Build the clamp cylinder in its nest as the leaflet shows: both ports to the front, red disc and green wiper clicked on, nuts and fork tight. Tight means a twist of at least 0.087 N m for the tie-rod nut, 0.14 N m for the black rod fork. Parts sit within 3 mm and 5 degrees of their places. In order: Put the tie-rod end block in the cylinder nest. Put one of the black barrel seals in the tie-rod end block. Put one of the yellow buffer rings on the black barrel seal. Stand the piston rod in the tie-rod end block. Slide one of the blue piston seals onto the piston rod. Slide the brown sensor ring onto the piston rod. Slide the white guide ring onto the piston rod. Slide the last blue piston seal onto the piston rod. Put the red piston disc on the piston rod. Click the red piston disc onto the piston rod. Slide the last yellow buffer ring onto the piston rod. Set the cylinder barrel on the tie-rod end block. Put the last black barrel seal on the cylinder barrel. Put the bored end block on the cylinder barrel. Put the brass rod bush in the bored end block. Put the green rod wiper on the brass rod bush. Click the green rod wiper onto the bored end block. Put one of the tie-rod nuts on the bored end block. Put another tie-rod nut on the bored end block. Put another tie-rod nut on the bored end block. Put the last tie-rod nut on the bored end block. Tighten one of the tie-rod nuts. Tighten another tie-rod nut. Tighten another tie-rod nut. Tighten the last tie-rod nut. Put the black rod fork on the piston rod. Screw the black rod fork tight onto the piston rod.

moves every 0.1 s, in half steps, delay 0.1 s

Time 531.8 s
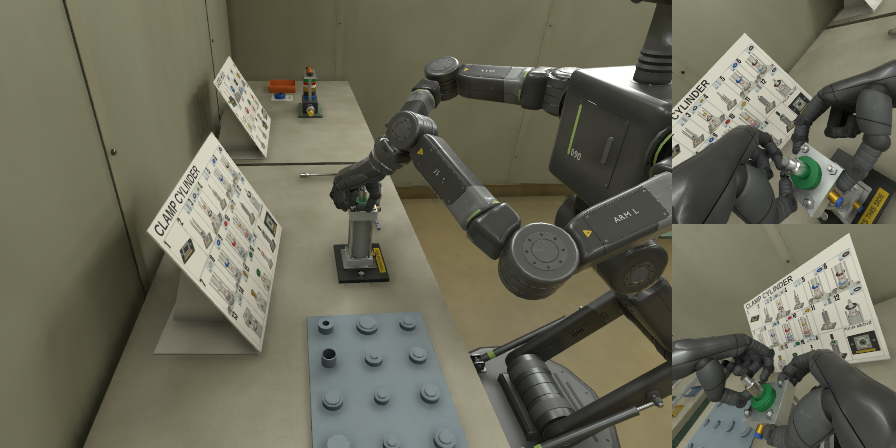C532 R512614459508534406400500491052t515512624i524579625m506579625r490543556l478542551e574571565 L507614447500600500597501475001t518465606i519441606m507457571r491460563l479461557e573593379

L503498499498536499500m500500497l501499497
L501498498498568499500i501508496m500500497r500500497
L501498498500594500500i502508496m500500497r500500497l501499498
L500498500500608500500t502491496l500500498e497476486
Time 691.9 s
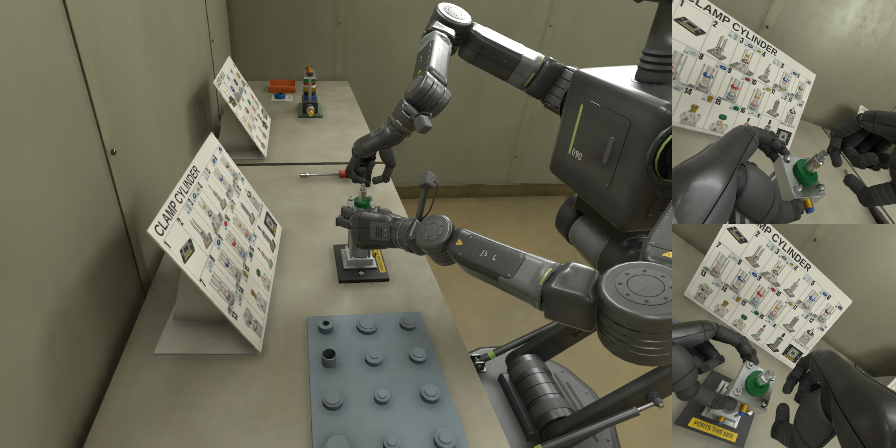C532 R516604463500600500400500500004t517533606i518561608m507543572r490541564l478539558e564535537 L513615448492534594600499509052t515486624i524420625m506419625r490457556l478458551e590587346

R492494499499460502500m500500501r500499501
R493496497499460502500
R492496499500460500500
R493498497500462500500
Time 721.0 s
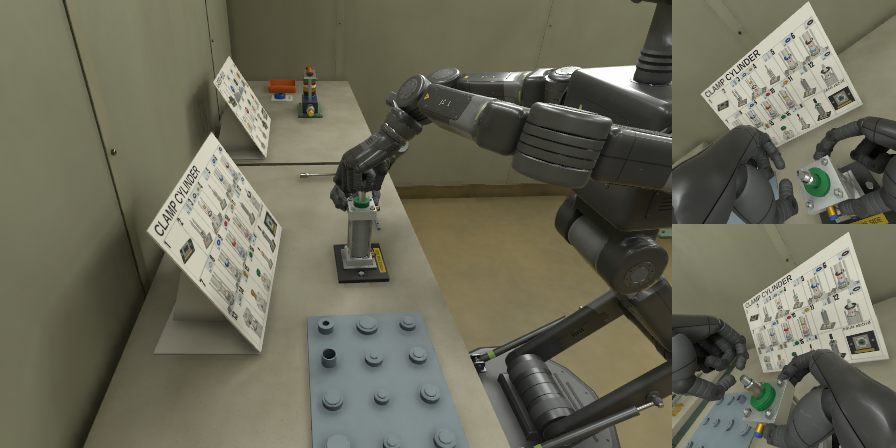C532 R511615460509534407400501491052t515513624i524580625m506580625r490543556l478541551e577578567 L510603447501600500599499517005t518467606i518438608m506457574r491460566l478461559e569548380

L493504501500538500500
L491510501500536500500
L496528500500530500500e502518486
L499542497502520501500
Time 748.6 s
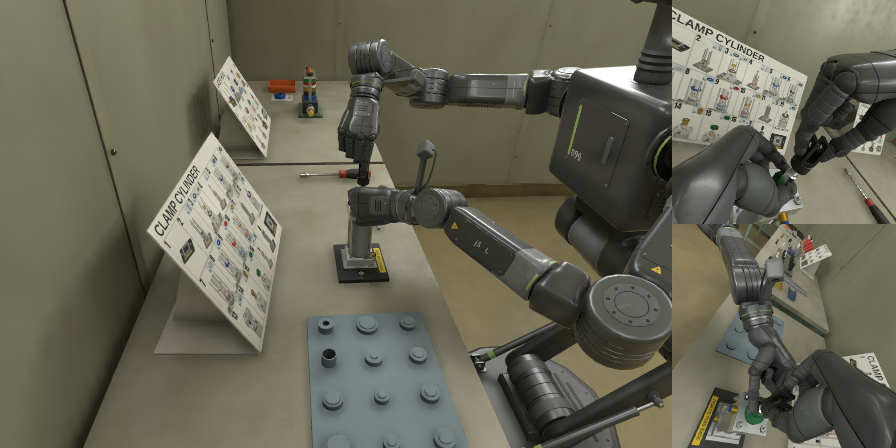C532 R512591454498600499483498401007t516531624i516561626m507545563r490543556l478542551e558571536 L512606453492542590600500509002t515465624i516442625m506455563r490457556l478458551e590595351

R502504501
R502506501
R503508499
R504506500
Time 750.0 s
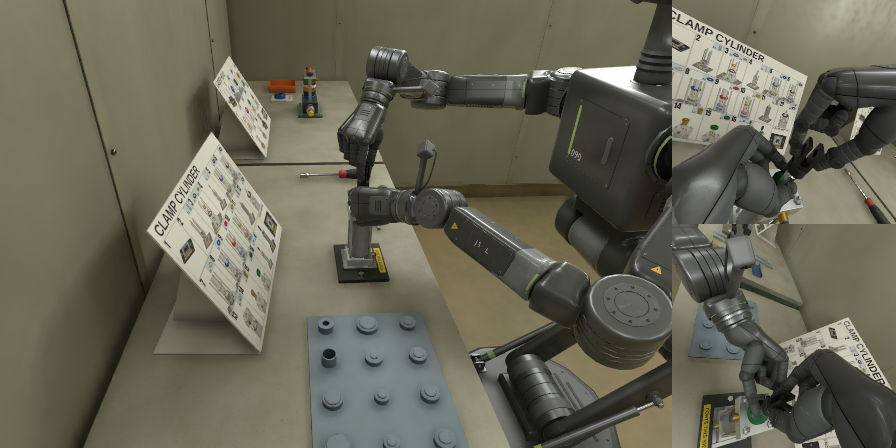C532 R512593454498600498442497418007t515531624i516561626m507545563r490543556l478542551e560573540 L512606453492542590600500508002t515465623i516441625m506455563r490457556l478458551e590595351

R503498499499616497500
R503498499499616497500e479470437
R503500499499618497500
R504500500499616497500e483452417
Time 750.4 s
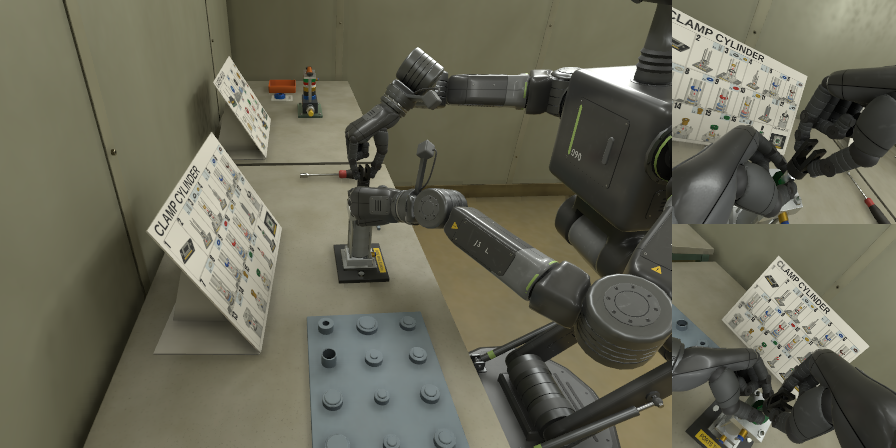C532 R512593454499600497401498484007t515531624i515561626m507545563r490543556l478542551e557570533 L512606453492542590600500508002t515465624i516442625m506455563r490457556l478458551e590595351

R504500500499618497500e489424408
R504500500499618497500e498408408
R504500500499614497500t503510497i502488496e507414403
R504498500499584497500t501504499i501495499e508446425
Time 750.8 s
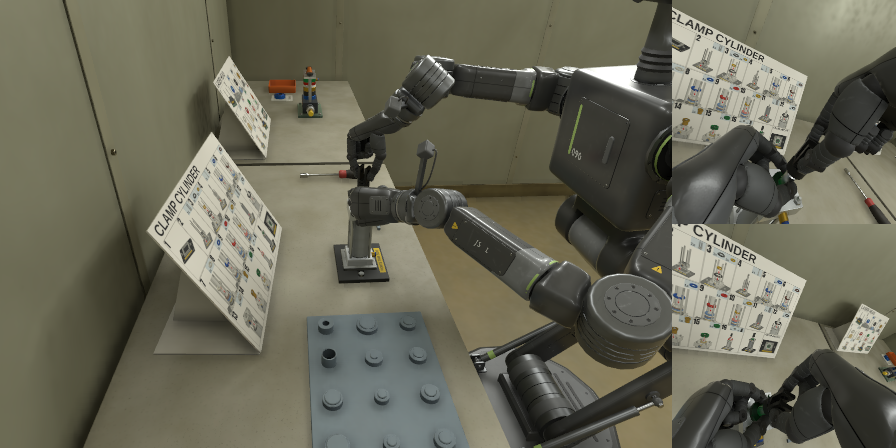C532 R512594454498600497420500561007t515531624i515561626m507545563r490543556l478542551e555557516 L512606453492542590600500508002t515466624i516442625m506455563r490457556l478458551e590595351

R504498502501542498500t500499500i500501500
R504498502t500499500
R503498503500502500500t500498500i499501500
Rt500498500i499501500
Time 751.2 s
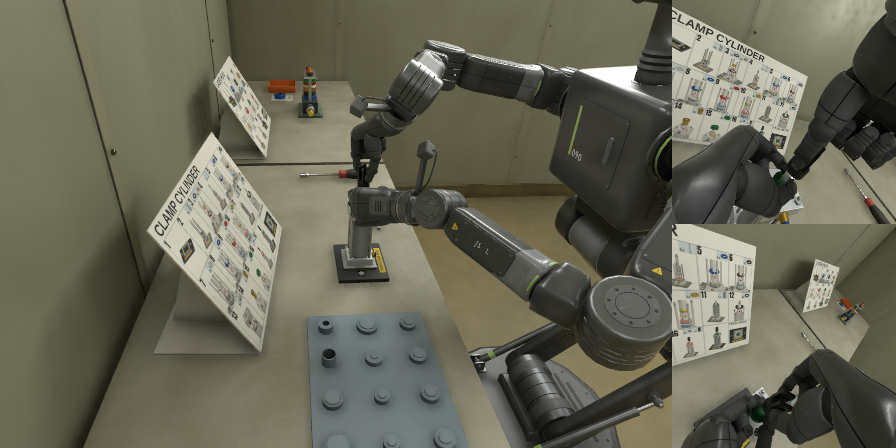C532 R512594454498600498448501586009t515530624i515563626m507545563r490543556l478542551e556550506 L512606453493542590600500508002t515466624i516442625m506455563r490457556l478458551e590595351

Rt500496500i499503499
Rt500493500i500510499m500498503r500498504l501498503
Rt500495500i500509499m500499503r500499503l500499503
Ri500505500m499499507r500498507l500499504
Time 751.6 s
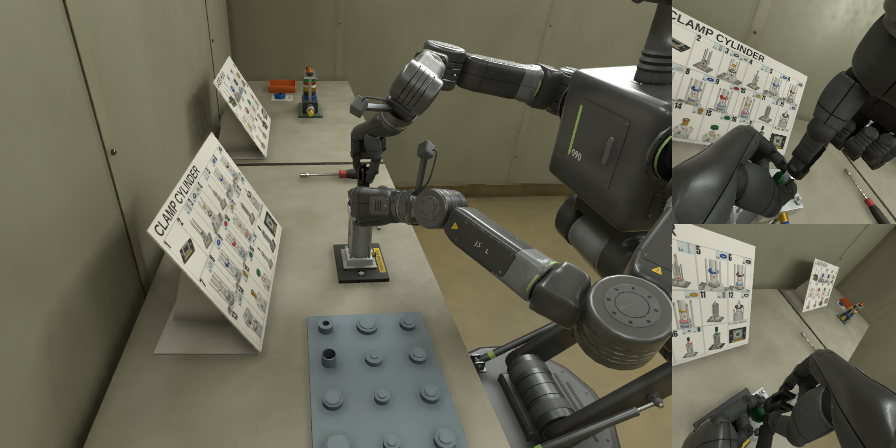C532 R512594454497600498449501586015t515526624i515566626m507545563r490542556l478542551e556550506 L512606453492542590600500508002t515466624i516442625m506455563r490457556l478458551e590595351

Rm499500506r500499504l500499502
Rm500500506l501498504
Ri500499500m500500502r500500502e503488499
Rm500500502r500500502l501499504
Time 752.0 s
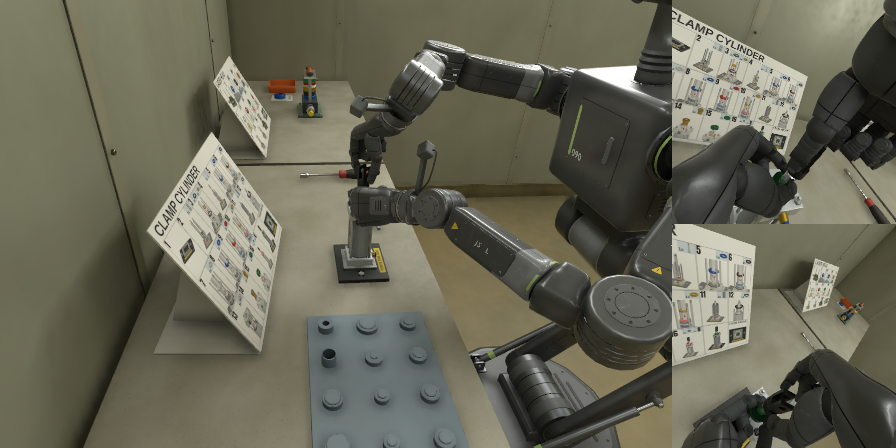C532 R512594454498600498449501586020t515523624i515572626m506544571r490540562l478540556e556550506 L512606453492542590600500509002t515466624i516442625m506455563r490457556l478458551e590595351

Rm500500502r500500502l500500502e503482497
Rr500500502
Rm500500502r500500502
L502496501
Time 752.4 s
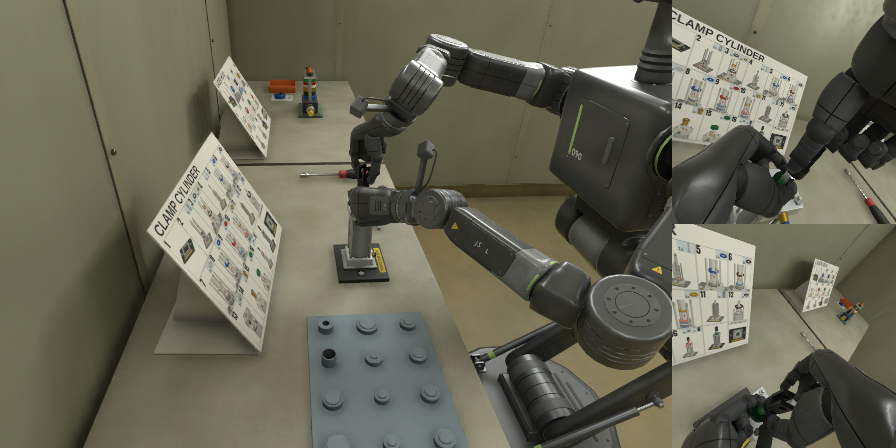C532 R512594454497600498449501586020t515523624i515571626m506543573r490540565l479539559e557547506 L512606453492542590600500508002t515466624i516442625m506455563r490457556l478458551e590595351

hold
hold
hold
R503500503500492500500e504484506 Le498498499
R500500504500456500500e512452538
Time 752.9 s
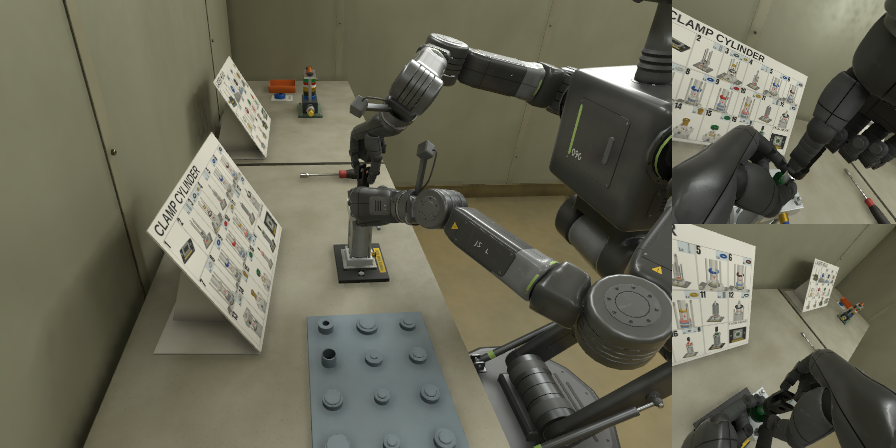C532 R512594454498600498448501586020t515523624i515571626m506543574r490540566l478539559e557547506 L512606453492542590600500508002t515466624i516442625m506455563r490457556l478458551e590595351

R500498504501414503500
R502496505501390503500
R505498504501384503500
R503496503503384503500
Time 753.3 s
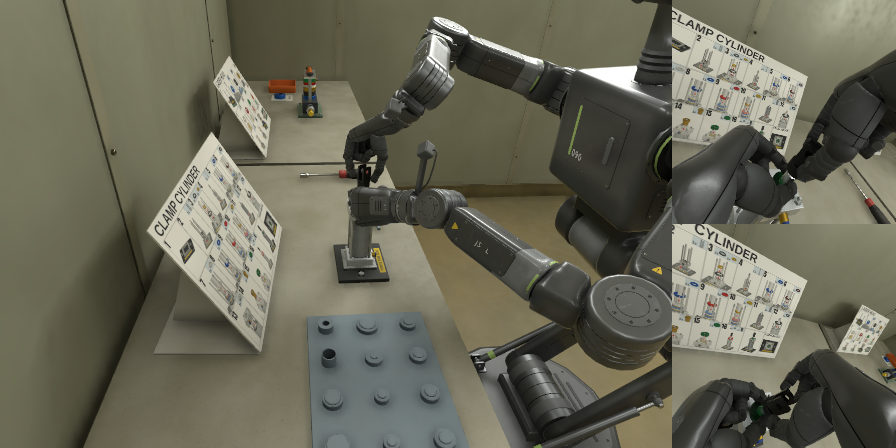C532 R512594454498600497409499542020t515523624i515571626m506543574r490540566l478539559e559540518 L512606453492542590600500509002t515466624i516442625m506455563r490457556l478458551e590595351

R502496501503386503500e516524596
R503496499501390503500
R502498501501392503500
R502498501500398504500e512538553 Le501500498
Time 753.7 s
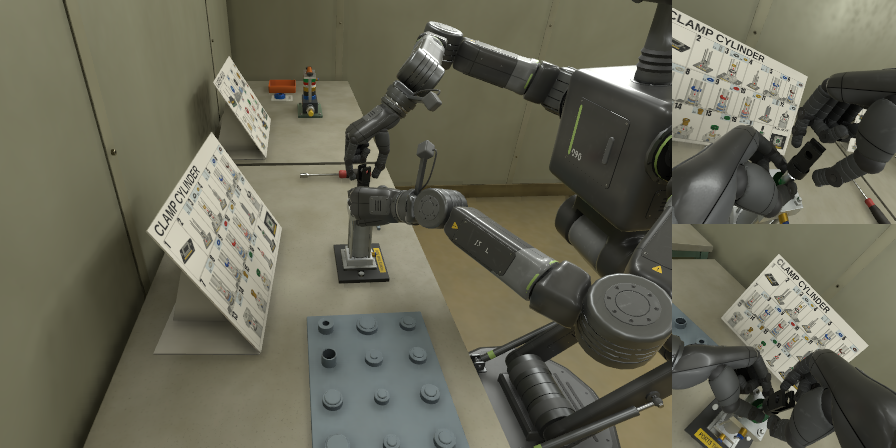C532 R513594454499600499406498466020t515523624i515571626m506543574r490540566l478539559e561545538 L512606453492542590600500509002t515466624i516442625m506455563r490457556l478458551e590595351

R499496502498404504500
R500496500499406502500
R500498500499408502500e490542493
R500498500501406503500
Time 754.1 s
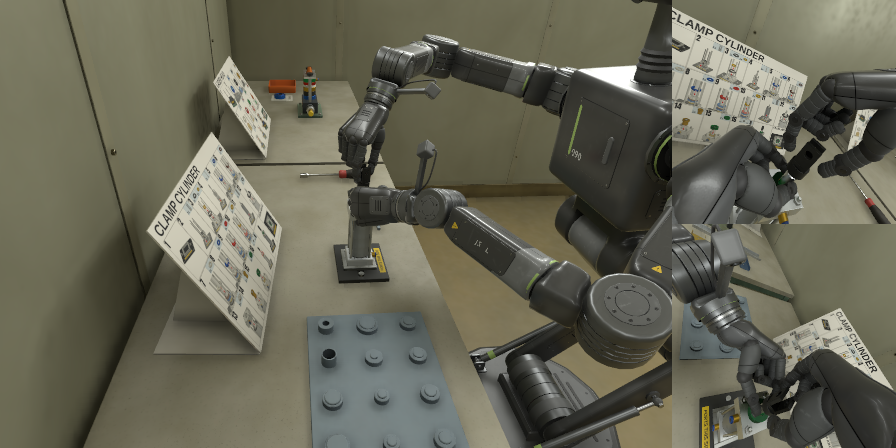C532 R512594454498600498448497415020t515523624i515571626m506543574r490540566l478539559e563552545 L512606453492542590600500509002t515466624i516442625m506455563r490457556l478458551e590595351

R500498500501402503500e478534454
R503498499503394503500
R503498499503388503500
R503498497503386503500
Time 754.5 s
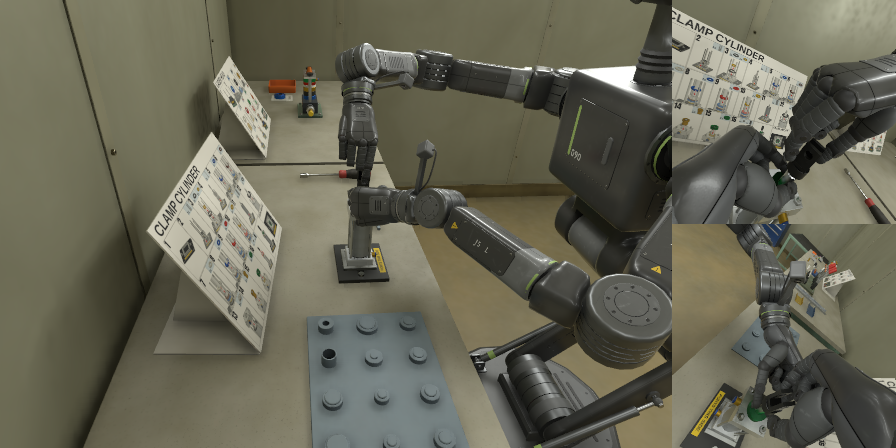C532 R512594454498600498515498401020t515523624i515571626m506543574r490540566l478539559e559559537 L512606453492542590600500509002t515466624i516442625m506455563r490457556l478458551e589595351

R505498498501416503500e485492402
R506496501500460500500
R505496504502490501500
Ri500498500
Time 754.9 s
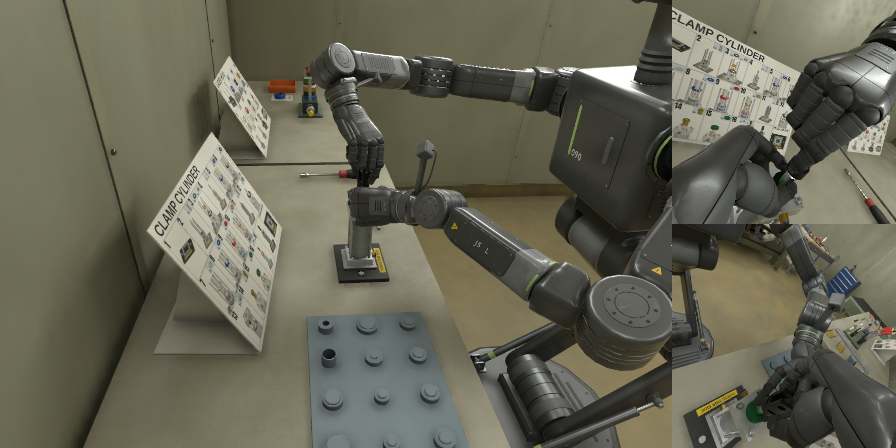C532 R512594454498600497559498419020t515523624i515571626m506543574r490540566l478539559e555559520 L512606453492542590600500508002t515466624i516442625m506455563r490457556l478458551e590595351

Rt500504500i500494500
hold
Rt500504500i500494500
R502498501t500504500i500494500
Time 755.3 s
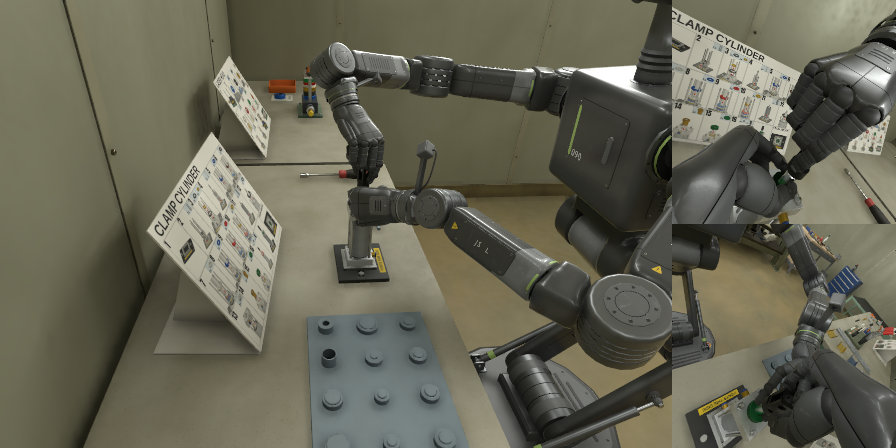C532 R512594454498600497559499419014t515526624i515566626m506543574r490540566l478539559e555559519 L512606453492542590600500509002t515466624i516442625m506455563r490457556l478458551e590595351

Ri500494500
Rt500503500i501494500
Rt500504500i500499499
hold
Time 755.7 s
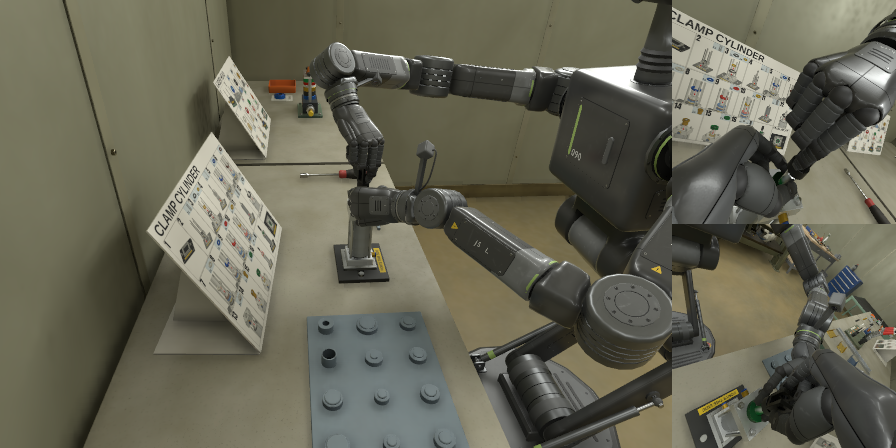C532 R512594454498600497559499419009t515529624i515562626m506543574r490540566l478539559e555559519 L512606453492542590600500508002t515466624i516442625m506455563r490457556l478458551e590595351

Rt500501500i501495499
Rt501504499i502489498m500500499r500500499l501500499
Rt501508497i502485496m500500497r500500497l501500497
Rt501510497i502485495
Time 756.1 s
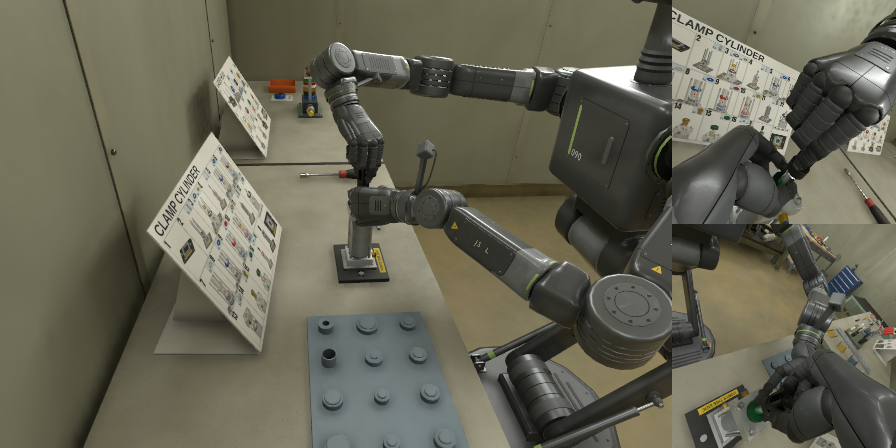C532 R512594454498600497559499419007t515530624i516561626m506543574r490540566l479539559e555559519 L512606453492542590600500508002t515466624i516442625m506455563r490457556l478458551e590595351

Rt501511497i502487496m500500497r500500497
Rm500500497r500500497l501501497
Rm500500497
Rm500500497r500500497
Rm500500497r500500497l500500498
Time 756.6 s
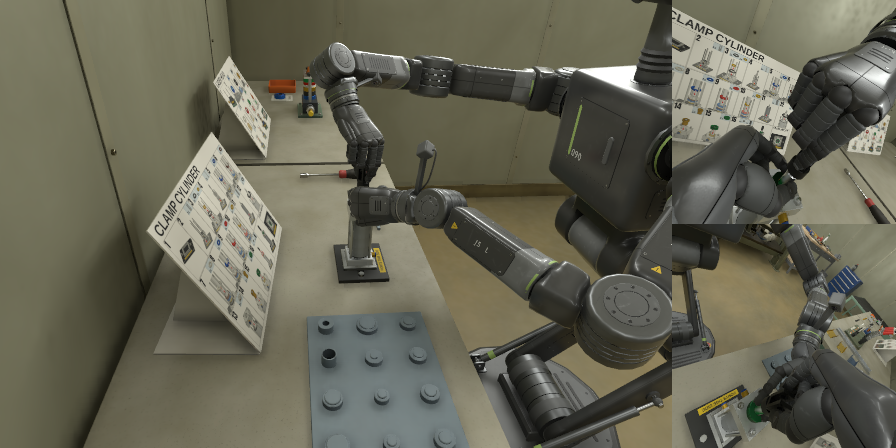C532 R512594454498600497559499419007t515530624i516560626m506544569r490540561l479540555e555559519 L512606453492542590600500508002t515466624i516442625m506455563r490457556l478458551e590595351

hold
R501498503500532500500m500500497r500501497l500500498
R501498503498576499500
R502498505496606498500m500500497l500501499e523498614
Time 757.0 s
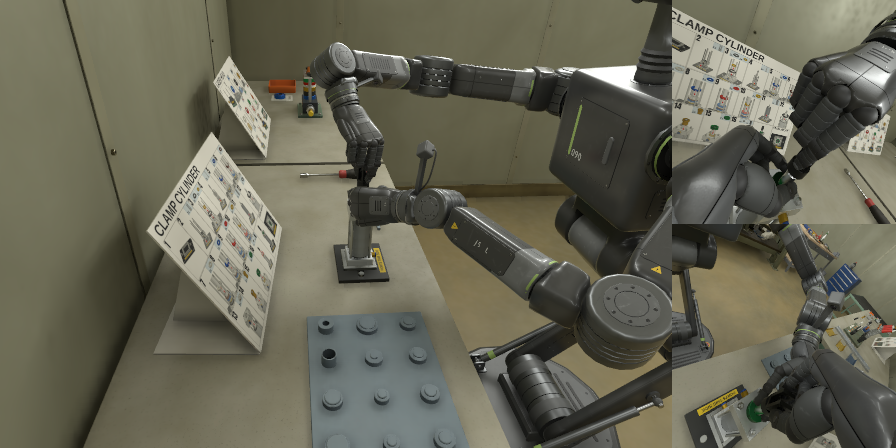C532 R512594454498600498553499415007t515530624i516560626m507544566r490540558l479540553e555559521 L512606453492542590600500509002t515465624i516442625m506455563r490457556l478458551e590595351

R504498506496612498500
R503498503496606498500m500501498r499501499e530462578
R502498501496598498500 Lt507468484
R502498501496594498500r500501499l500501499e523440532
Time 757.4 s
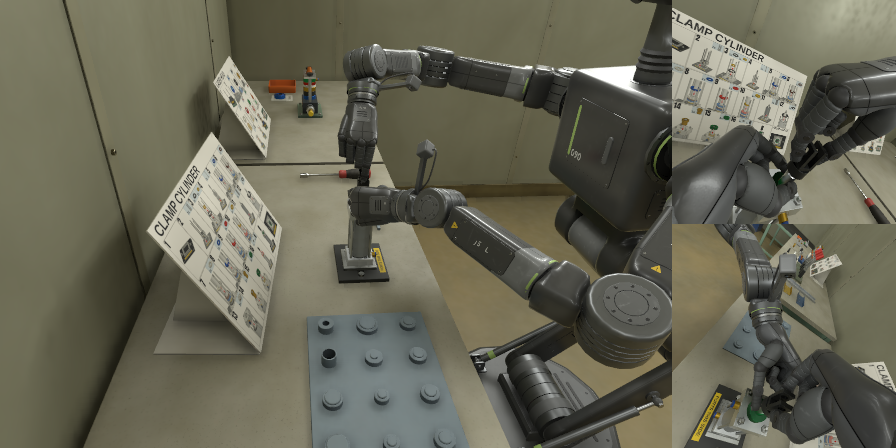C532 R512594454498600498484498401007t514530624i516560626m507544563r490541557l479541552e560556541 L512606453492542590600500508002t515465623i516442625m506455563r490457556l478458551e590595351

R504498502496590498500
R504498502496590498500
R504500502497592497500t503510497r499501499e504440469
R504498500497596497500
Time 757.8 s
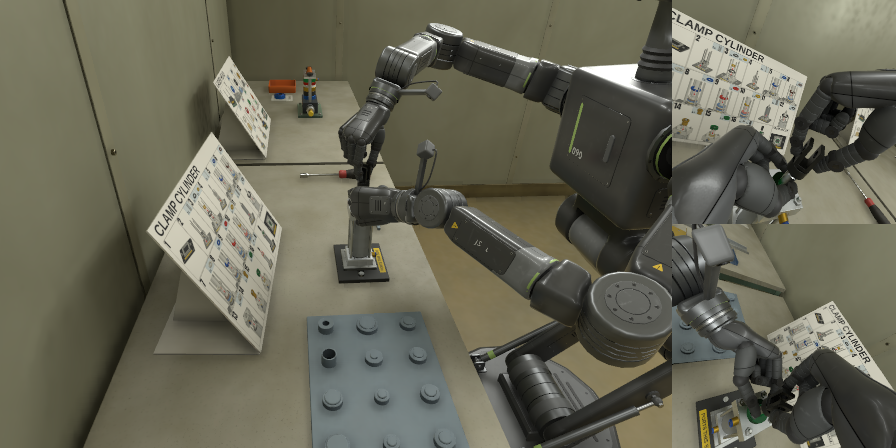C532 R512594454498600498429497430007t514530624i516560626m507545563r490542556l478542551e564545544 L512606453492542590600500508002t516466624i516442625m506455563r490457556l478458551e590594351

R504498500498602499500e495448435
R504498500498608499500
R503498499499614497500e488468401
R503498499499618497500
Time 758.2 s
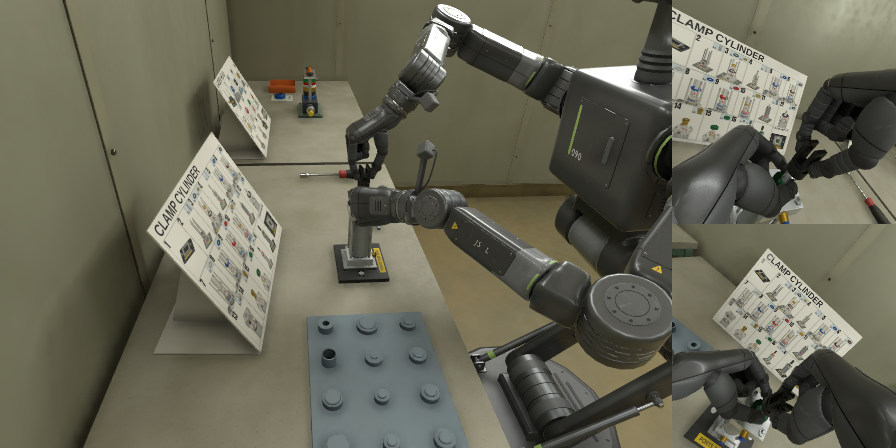C532 R512594455498600497400498492007t515530624i516560626m507545563r489542556l478542551e563535533 L512606453492542590600500508002t516466624i516442625m506455563r490457556l478458551e590595351

R503496499499616497500e491488388
R504496500499616497500
R504496500499606497500t502508498i501492497
R505498498501568498500t501503499i500498499
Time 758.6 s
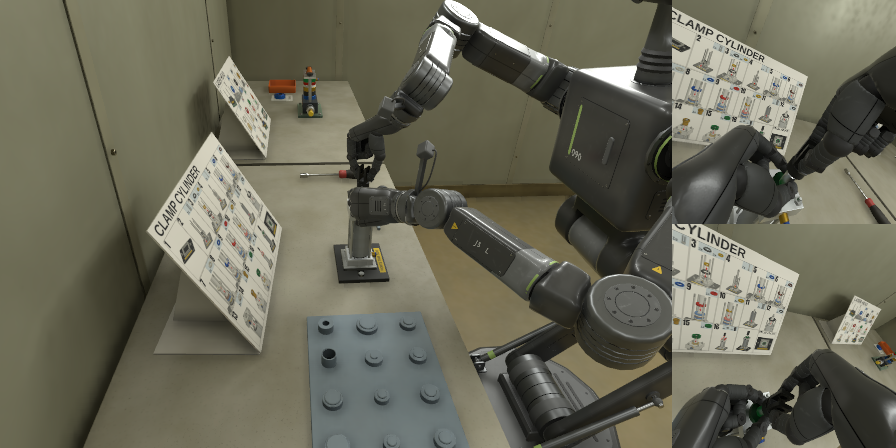C532 R512594455498600497425500567008t515529624i516559626m507545563r489542556l478542551e561532512 L512606453492542590600500508002t516466624i516442625m506455563r490457556l478458551e590595351

R504498500t500499500i500501500
Ri500501500
Rt501498500i500501500
Rt501497500i500502500
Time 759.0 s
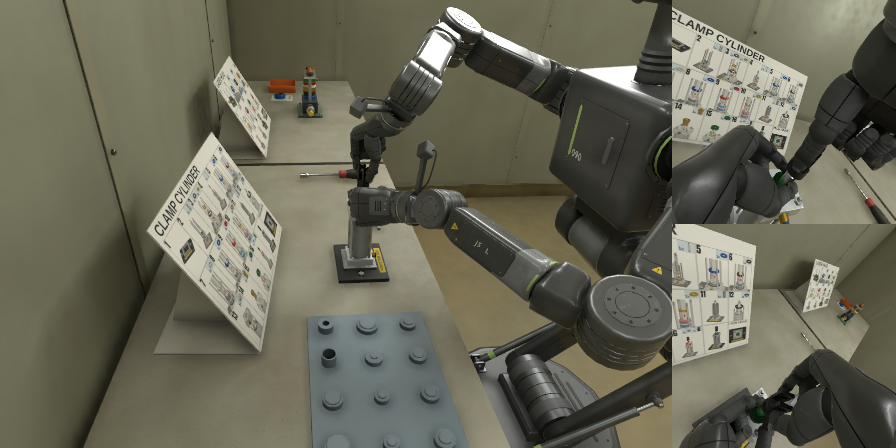C532 R512594454498600498448501586010t514528624i516562626m507545563r489542556l478542551e561535504 L512606453492542590600500508002t516466624i516442625m506455563r490457556l478458551e590595351

Rt501494500i500508499m500500502r500499502l500499501
Rt500494500i499511499m500499505r500499504l500499504
Rt500497500i499508499m500498508r500498508l501498506
Ri499503500m500499508l500499504
